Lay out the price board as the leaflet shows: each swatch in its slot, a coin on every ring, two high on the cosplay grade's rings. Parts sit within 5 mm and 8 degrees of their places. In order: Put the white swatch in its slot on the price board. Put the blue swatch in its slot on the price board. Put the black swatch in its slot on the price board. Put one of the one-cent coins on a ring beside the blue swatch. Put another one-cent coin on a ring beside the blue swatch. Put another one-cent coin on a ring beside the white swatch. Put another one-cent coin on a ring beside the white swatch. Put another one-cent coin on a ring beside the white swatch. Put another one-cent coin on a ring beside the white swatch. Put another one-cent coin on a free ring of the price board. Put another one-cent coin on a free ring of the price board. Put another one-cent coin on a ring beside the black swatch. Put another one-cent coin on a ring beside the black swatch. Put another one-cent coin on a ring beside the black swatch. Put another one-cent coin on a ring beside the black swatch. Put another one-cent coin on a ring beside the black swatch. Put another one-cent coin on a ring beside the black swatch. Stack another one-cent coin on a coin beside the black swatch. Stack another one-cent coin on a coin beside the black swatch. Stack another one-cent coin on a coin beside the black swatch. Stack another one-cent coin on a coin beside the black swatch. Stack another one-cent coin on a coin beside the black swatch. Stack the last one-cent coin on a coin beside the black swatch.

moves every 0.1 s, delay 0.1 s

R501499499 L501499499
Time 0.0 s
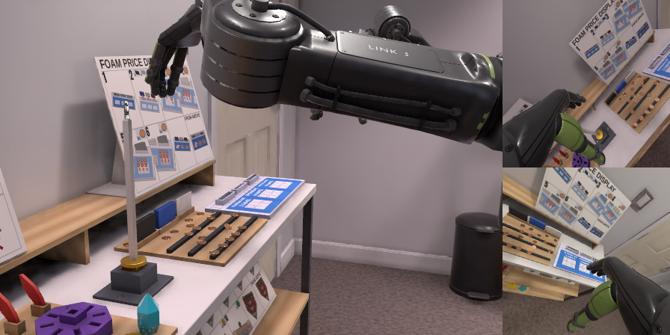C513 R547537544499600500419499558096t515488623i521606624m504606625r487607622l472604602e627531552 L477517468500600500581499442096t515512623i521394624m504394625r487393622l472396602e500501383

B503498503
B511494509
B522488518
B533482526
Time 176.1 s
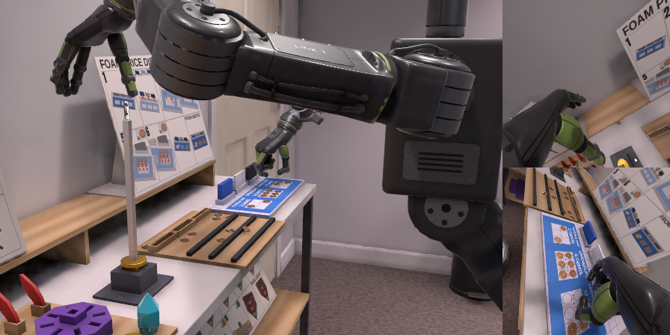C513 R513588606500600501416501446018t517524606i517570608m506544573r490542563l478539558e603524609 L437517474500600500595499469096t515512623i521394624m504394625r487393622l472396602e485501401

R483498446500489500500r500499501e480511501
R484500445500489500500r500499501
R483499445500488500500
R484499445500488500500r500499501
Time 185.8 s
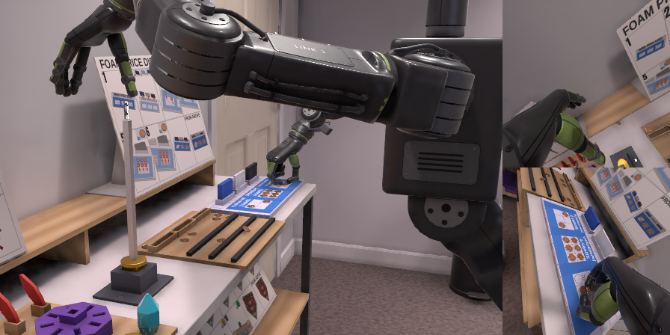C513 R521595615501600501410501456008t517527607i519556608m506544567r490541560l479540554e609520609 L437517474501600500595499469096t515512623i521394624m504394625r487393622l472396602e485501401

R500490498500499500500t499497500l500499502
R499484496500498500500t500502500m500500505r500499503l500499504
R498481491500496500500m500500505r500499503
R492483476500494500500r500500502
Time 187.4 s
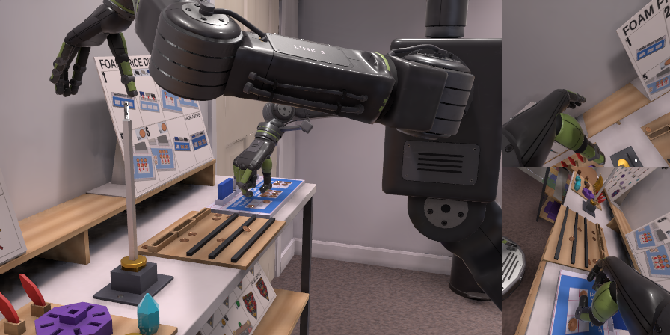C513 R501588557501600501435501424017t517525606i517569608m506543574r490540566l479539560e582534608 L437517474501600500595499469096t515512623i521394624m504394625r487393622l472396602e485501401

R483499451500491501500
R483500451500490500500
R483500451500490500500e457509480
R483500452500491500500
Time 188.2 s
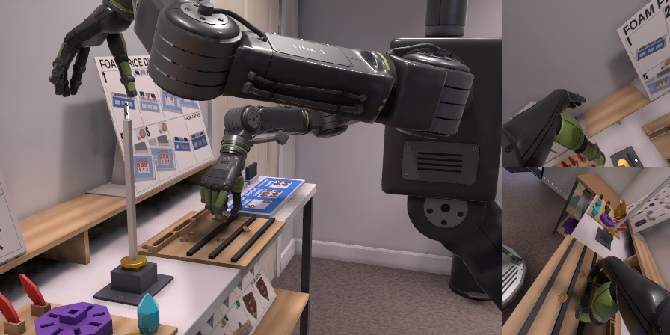C513 R486589515501600502460502409017t517525606i517569608m506543574r490540566l479539560e547545589 L437518474501600500595499469096t515512623i521394624m504394625r487393622l472396602e485501401

R495514485499496501500
R500513496500498501500
R501509499
R501504500
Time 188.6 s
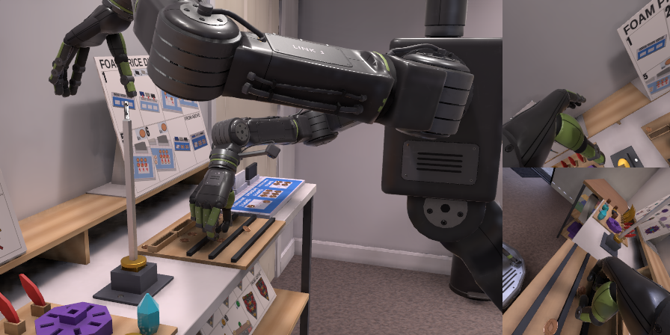C513 R483595506501600502467502406017t517525606i517569608m506543574r490540566l479539560e541548582 L437518474501600500595499469096t515512623i521394624m504394625r487393622l472396602e485501401

hold
hold
hold
hold
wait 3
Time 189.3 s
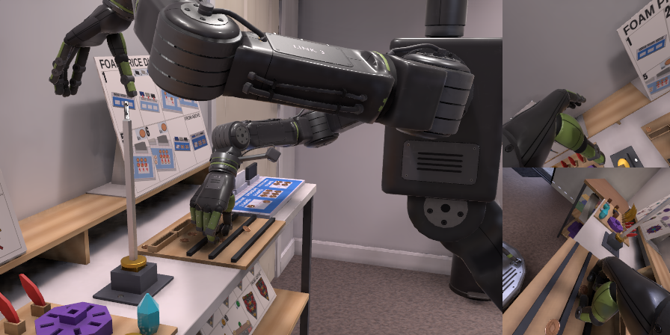C513 R483596506500600502467502406017t517525606i517569608m506543574r490540566l479539560e542549582 L437518474501600500595499469096t515512623i521394624m504394625r487393622l472396602e485501401

hold
R501499502
hold
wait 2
R501501500499500500500t501505500i501494500
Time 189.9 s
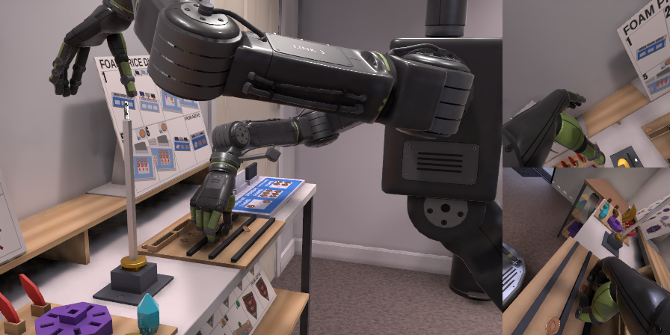C513 R483596507500600502467502406017t517525606i517569608m506543574r490540566l479539560e542549582 L437518474501600500595499469096t515512623i521394624m504394625r487393622l472396602e485501401

R501503500
R501502501t500504500i501494500
Rt500502500i501494500
hold
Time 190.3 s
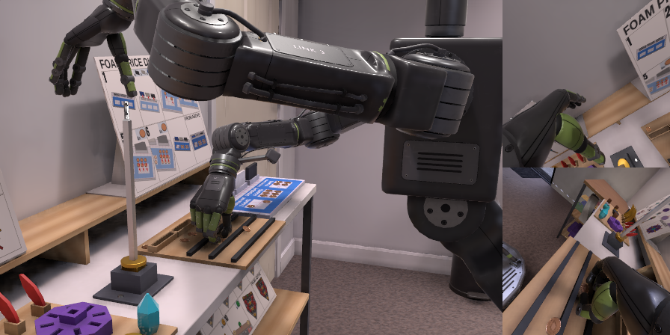C513 R483597507500600501467501406009t518529607i518563608m506543574r490540566l479539560e542550582 L437517474501600500595499469096t515512623i521394624m504394625r487393622l472396602e485501401

Rt500502500i500495500
Rt500503500i500495500
Rt500501500i500499500
Rt500501498i500498498m500500499r500500499l500500499
Rt500503497i501496497m500500497r500500497l500500497
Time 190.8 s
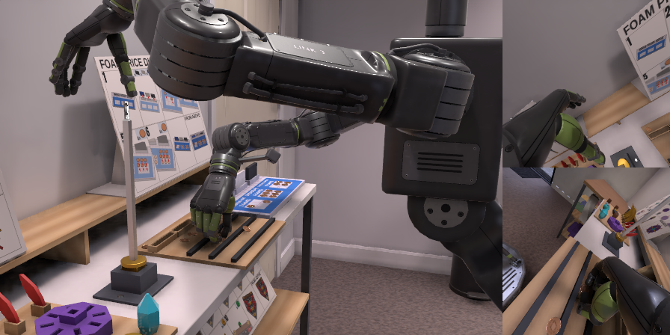C513 R483597507500600501467501406006t518530607i518559609m506543574r490540566l479539560e542550582 L437517474501600500595499469096t515512623i521394624m504394625r487393622l472396602e485501401

hold
Rt500504498i501495498m500500497r500500497
Rm500500497r500500497l501501498
Rm500500497r500500497l501501498
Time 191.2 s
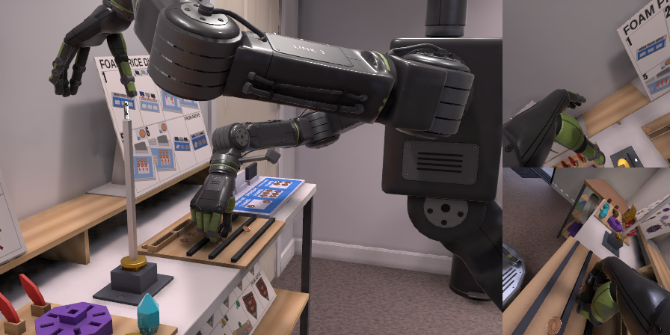C513 R483597507500600501467501406006t518531607i518560608m506544571r490540563l479539557e542550582 L437518474501600500595499469096t515512623i521394624m504394625r487393622l472396602e485501401

Rm500500497r500500497l500501498
R501499500
R501496500i501494498m500500497r500501498l500500498
R501491500500501500500
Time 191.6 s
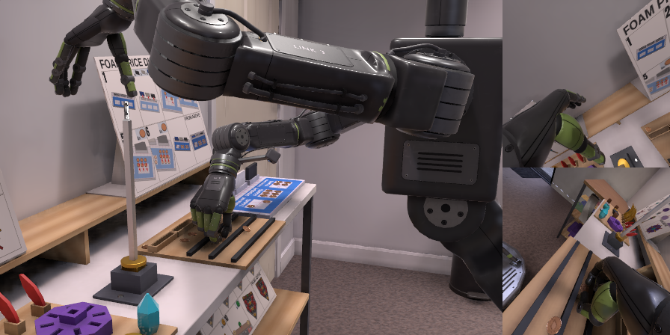C513 R483597507501600501467501406005t518531607i518560608m506544568r491540560l479540554e542550582 L437517474501600500595499469096t515512623i521394624m504394625r487393622l472396602e485501401

R502484503500502500500
R504480509500504500500t499502498m500501499r499501499l500501499
R509482525500507500500e515488520
R513487541500509500500e528487529
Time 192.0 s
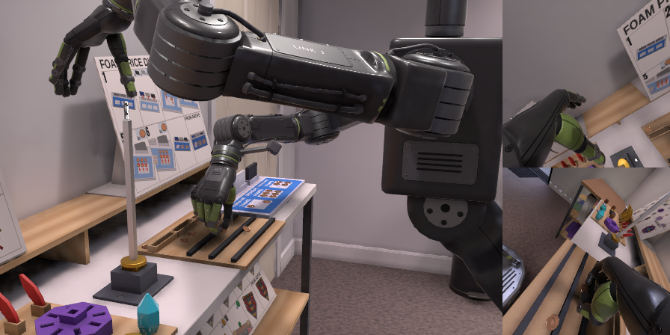C513 R484591508501600501464501407005t518532607i518560609m506544565r490541558l479540553e543547584 L437518474501600500595499469096t515512623i521394624m504394625r487393622l472396602e485501401

R516493550500510500500
R517497552500511500500
R517499551500511500500
R516499551500510500500
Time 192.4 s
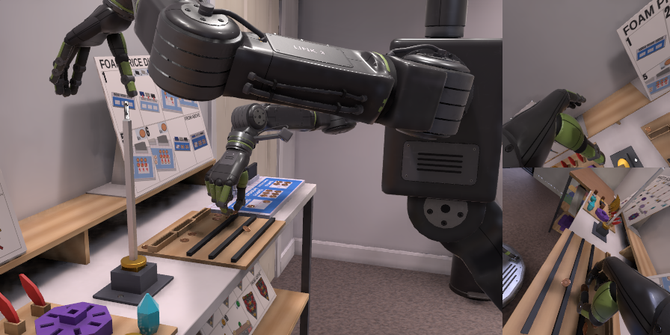C513 R490588528500600501450501413006t518532607i518560609m506545565r490541558l478541552e558543597 L437517474501600500595499469096t515512623i521394624m504394625r487393622l472396602e485501401

R516499551500510500500
R516499551500510500500
R517499551500510499500
R517499551501511499500
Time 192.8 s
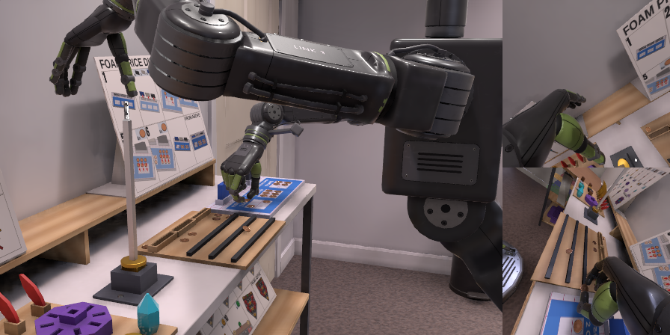C513 R496588551500600500437500422006t518532607i518560609m506545565r490541558l478541552e576538606 L437517474501600500595499469096t515512623i521394624m504394625r487393622l472396602e485501401

R516499550501511500500
R516498550500510500500
R516498551500510500500
R516499551500510500500
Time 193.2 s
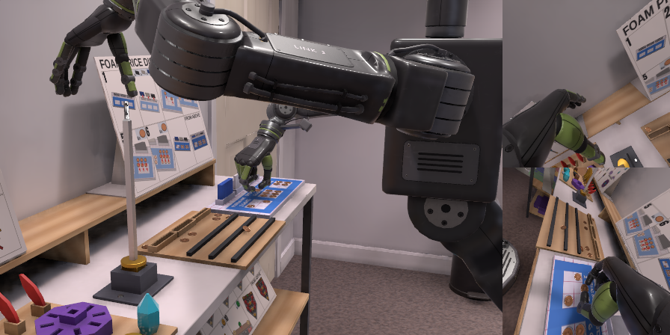C513 R503588574500600500426501433006t518532607i518560609m506545565r490541558l478541552e591531609 L437517474501600500595499469096t515512623i521394624m504394625r487393622l472396602e485501401

R516499551501510500500
R516499550501510499500
R516501550501511500500
R515506546500510500500
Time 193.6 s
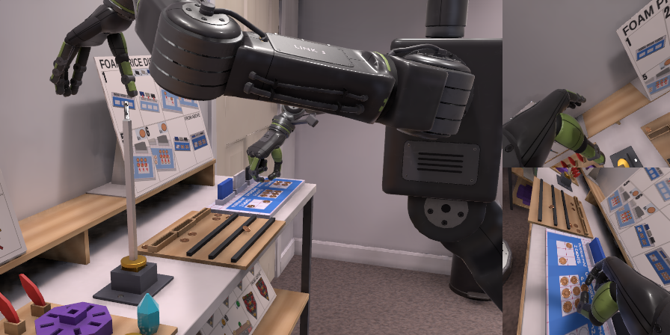C513 R509588596501600501416501445006t518532607i518560609m506545565r490541558l478541552e601525609 L437517474501600500595499469096t515512623i521394624m504394625r487393622l472396602e485501401

R511511531500508500500
R505514515501505500500
R502513504
R501508500500501500500
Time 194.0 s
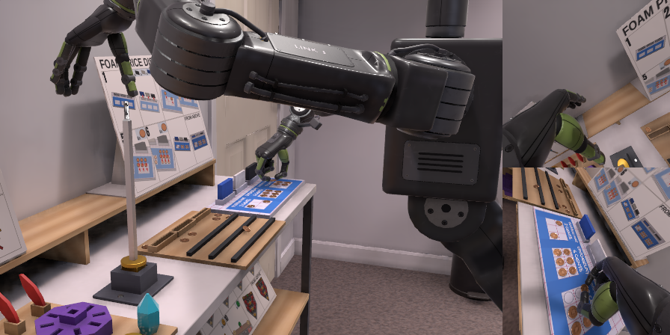C513 R513592611501600500410501456006t518532607i518560609m506545565r490541558l478541552e604524609 L437517474500600500595499469096t515512623i521394624m504394625r487393622l472396602e485501401

R501503499
Rt499502499i501493496r500501499
hold
hold
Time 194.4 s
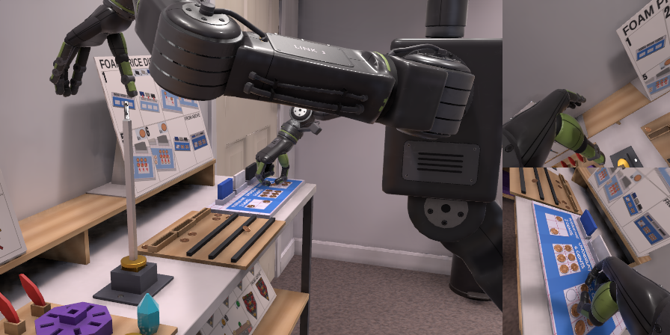C513 R514595611501600500410501456006t518532607i518560609m506545565r490542558l478541552e604525609 L437517474501600500595499469096t515512623i521394624m504394625r487393622l472396602e485501401

hold
hold
hold
hold
hold
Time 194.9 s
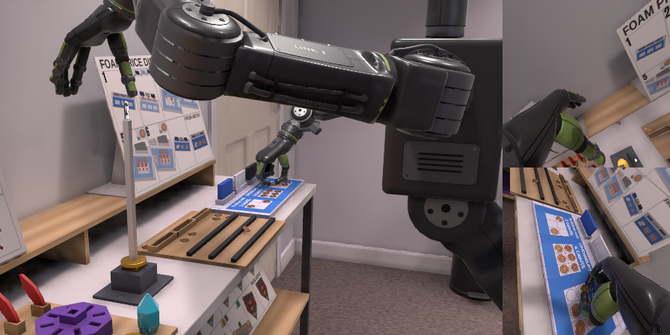C513 R514595611501600500410501456006t518531608i518560608m506545565r490542557l478541552e604525609 L437517474501600500595499469096t515512623i521394624m504394625r487393622l472396602e485501401

R500499498
hold
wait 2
R502500499t500501499i501497499
R503501499501500500500t500500499i500499500
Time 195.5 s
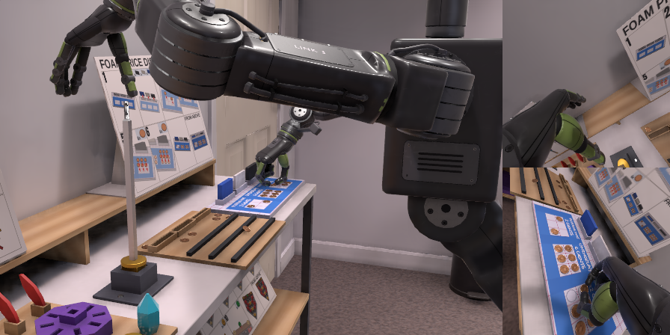C513 R513595611501600500410501456006t518531608i518560608m506545565r490542557l478541552e604525609 L437517474501600500595499469096t515512623i521394624m504394625r487393622l472396602e485501401

Rt500498500i500502500
Rt500495501i499505500
R500495499t499491500i498511499m500499502r500500502l500500502
R500490499500499500500t499495499i499509499m500499505l500500503
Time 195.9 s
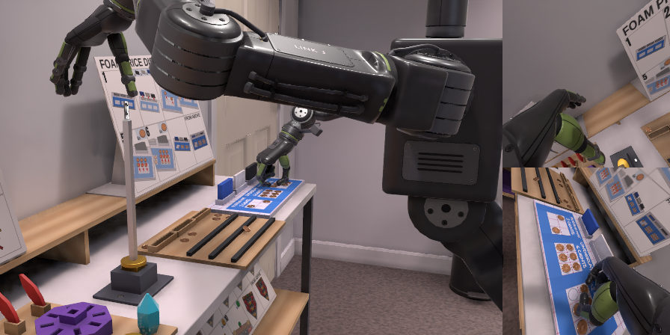C513 R514596611501600501410501456011t518528608i518563608m506545565r490542557l478541552e604525609 L437517474501600500595499469096t515512623i521394624m504394625r487393622l472396602e485501401

R499484497500498500500m500499507r500498506l500500503
R498481490500496500500i500501500m500500506r500499504l501498504
R491483475500493500500m500500504r500500504e495499501
R485487460500490500500r500500502l501499503e487502502
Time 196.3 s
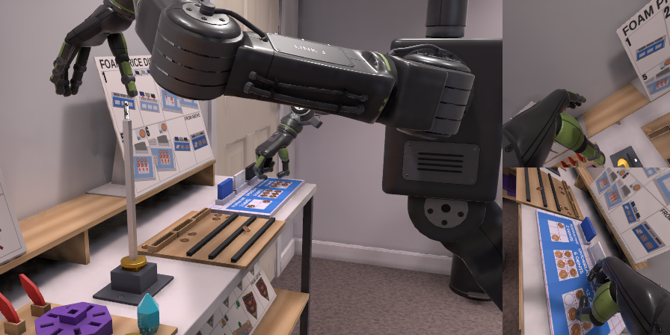C513 R513589608501600501412501453018t517524607i517570607m506543572r490541562l478540557e605524609 L437517474501600500595499469096t515512623i521394624m504394625r487393622l472396602e485501401

R481493451500489500500m500500502r500500502l500500502e482510501
R481498450500490500500r500500502e478512501
R482500450500490500500r500500502e475514500
R481499450500489500500
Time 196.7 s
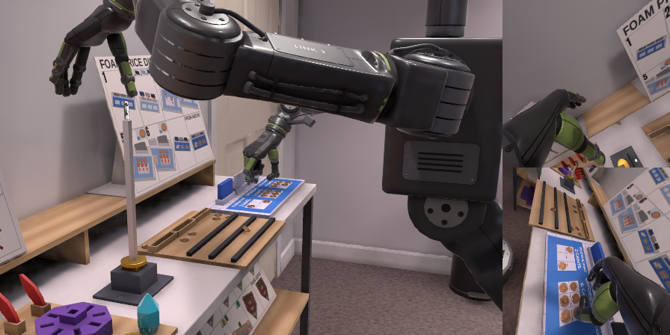C513 R505588588501600501421501439017t517524606i517570608m506543574r490541565l478539559e597526610 L437518474501600500595499469096t515512623i521394624m504394625r487393622l472396602e485501401

R481499450500489500500
R480499450500490500500
R480499450499490500500
R479500451499490500500
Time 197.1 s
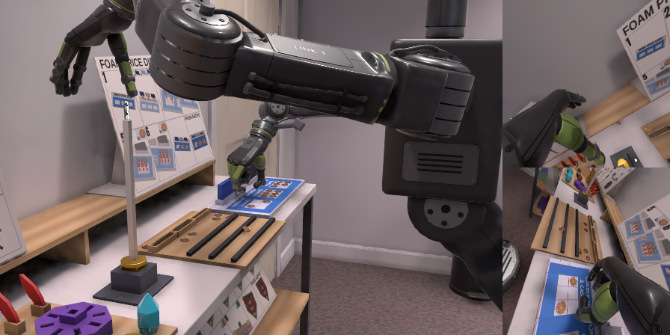C513 R497587566501600501431502427017t517524606i517570608m506543574r490541566l478539559e584534608 L437517474501600500595499469096t515512623i521394624m504394625r487393622l472396602e485501401

R478500452500490500500
R477499452500489500500e457510485
R476499453500489501500e456509481
R474500455500490501500e455508477
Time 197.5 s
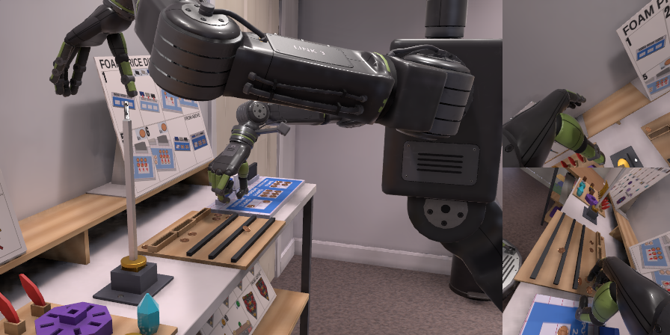C513 R487588545501600501444502417017t517524606i517570608m506543574r490541566l478539559e566540602 L437517474501600500595499469096t515512623i521394624m504394625r487393622l472396602e485501401

R472500455500490500500
R471500456500490500500
R471503457500490501500
R473508461499490501500
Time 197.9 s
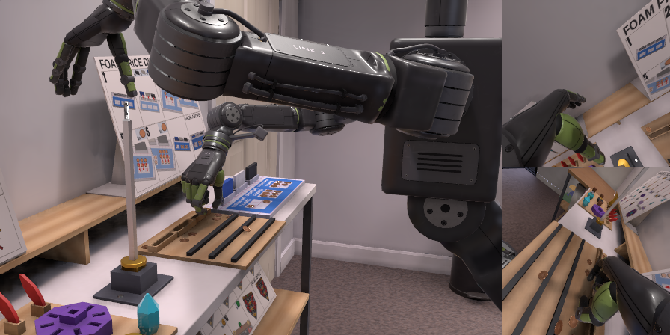C513 R475589526501600501457502410017t517524606i517570608m506543574r490541566l478539559e547543590 L437518474501600500595499469096t515512623i521394624m504394625r487393622l472396602e485501401

R482512474499492501500
R492514487500495501500
R498512496
R500508500
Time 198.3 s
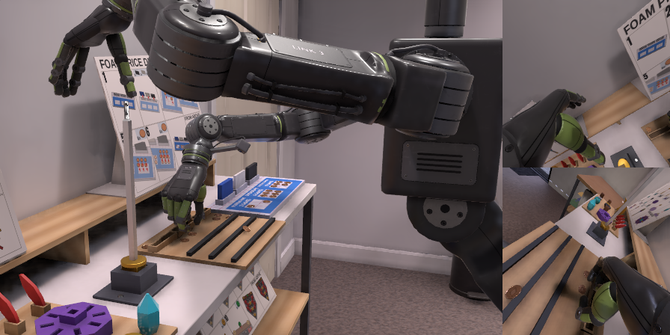C513 R468594515501600501467501406017t517524606i517570608m506543574r490541566l478539559e536546579 L437518474501600500595499469096t515512623i521394624m504394625r487393622l472396602e485501401

R501504501500500500500
R501501500
hold
hold
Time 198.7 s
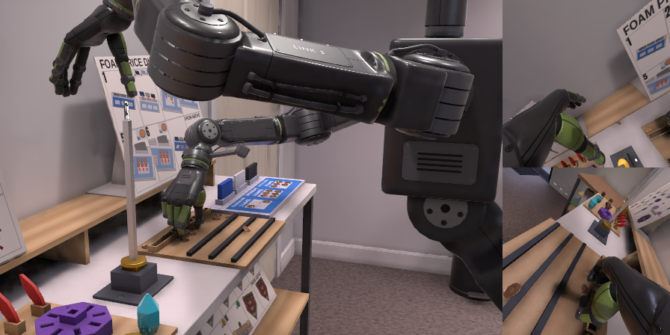C513 R468596516501600501467501406017t517524606i517570608m506543574r490541566l478539559e536547578 L437517474501600500595499469096t515512623i521394624m504394625r487393622l472396602e485501401

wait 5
R502499501
hold
R501499501
hold
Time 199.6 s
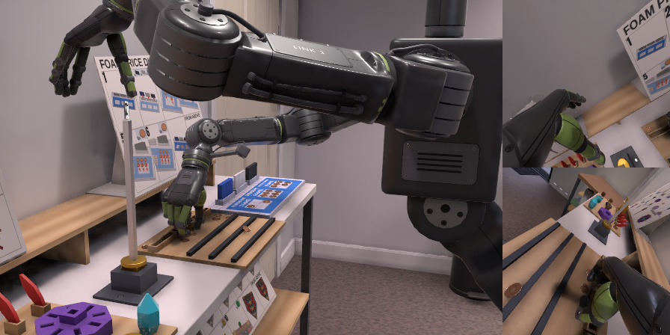C513 R468596516501600501467501406017t517524606i517570608m506543574r490541566l478539559e537547578 L437518474501600500595499469096t515512623i521394624m504394625r487393622l472396602e485501401

hold
R500501499500500501500t501505500i501495500
R500503498
R500503498i501495500
Rt500502500i500495500
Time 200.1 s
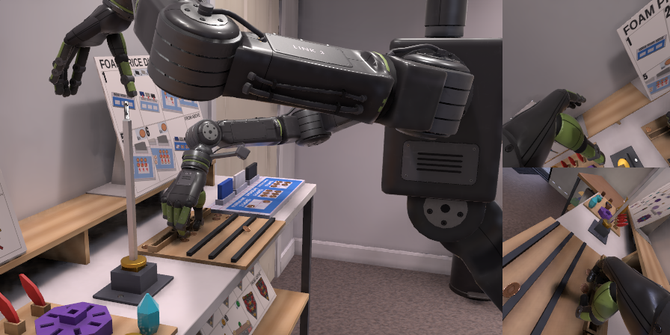C513 R467597515500600501467501406012t517527607i518566608m506543574r490541566l478539559e537548578 L437518474501600500595499469096t515512623i521394624m504394625r487393622l472396602e485501401

hold
Rt500502500i500496501
Rt500503500i500496501
Rt500503500i500495501
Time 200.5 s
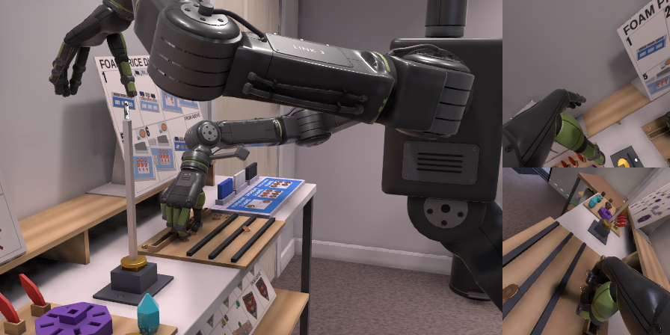C513 R467597515500600501467501406008t517530607i518562607m506543574r490541566l478539559e536548577 L437517474501600500595499469096t515512623i521394624m504394625r487393622l472396602e485501401

Rt500503500i501495500
Rt500499499i500499499
R502501502t501502498i501497498m500500498r500500499l501500499
Rt501504498i501496498m500500497r500500497l501500497
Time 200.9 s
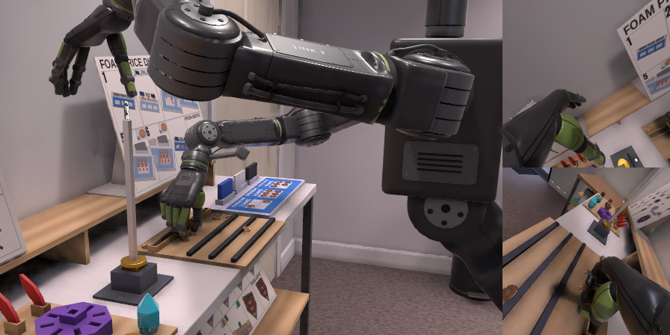C513 R467597515500600501467501406005t517531607i518560608m506543574r490541566l478539559e536548577 L437518474501600500595499469096t515512623i521394624m504394625r487393622l472396602e485501401

Rm500500497
Rm500500497r500500497
Rt500503498m500500497r500500497l500500498
Rm500500497l500500498
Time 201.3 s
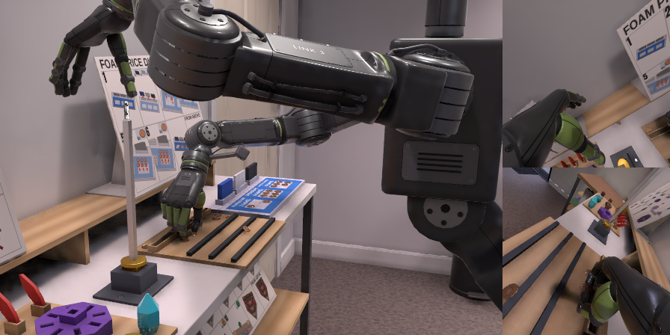C513 R467597515500600501467501406005t518532607i518560608m506543571r490541563l479540557e536548577 L437518474501600500595499469096t515512623i521394624m504394625r487393622l472396602e485501401

R502497501m500500497r500500497l500500498
R502492501m500500497r500500497l500501498
R503484503500502501500
R505480507500505501500m500501498r500501498l500501498e505489512
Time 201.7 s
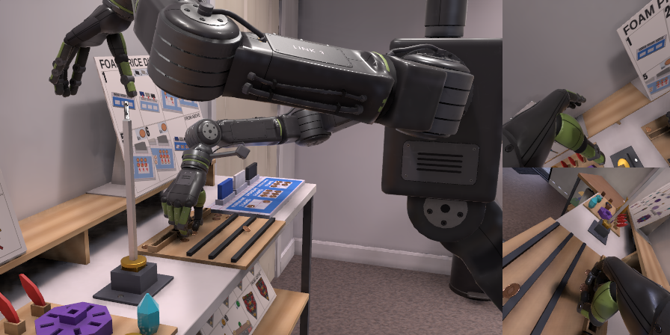C513 R467596515500600501467501406005t518532607i518560608m506544567r490540560l479540554e536547578 L437518474501600500595499469096t515512623i521394624m504394625r487393622l472396602e485501401

R514482522500507500500
R522487537500509500500
R527493545500510500500
R528496546499511500500
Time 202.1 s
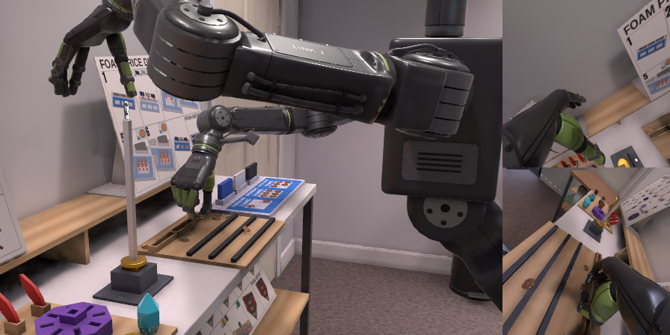C513 R472589524499600501457501410005t518532606i518560609m506544565r490541558l478541552e544543587 L437518474501600500595499469096t515512623i521394624m504394625r487393622l472396602e485501401

R528499546499511499500
R527499546500510499500
R527499545500510499500e542487522
R527498545500510500500
